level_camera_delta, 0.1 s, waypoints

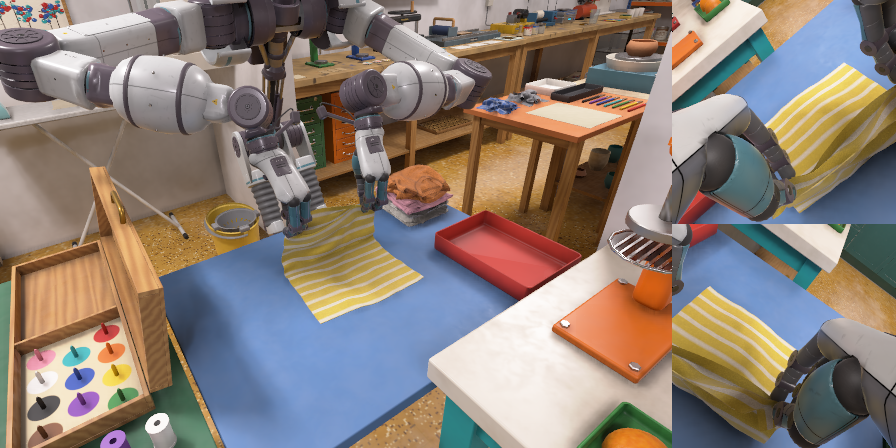R -118 458 767, -9 98 15, 54 18 -82, 0, tips 24 54 149, 32 71 154, 7 66 152. L 50 465 872, -10 98 15, -35 -18 92, 0, tips 22 -52 152, 29 -72 155, 6 -68 153. Base. Camera 585, -2 51 86, 100 5 0

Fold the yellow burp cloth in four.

R512504476499500500500t501522489i497480491m500495497 L514505476505500503500t504471486i500524490m500509495 B499500500
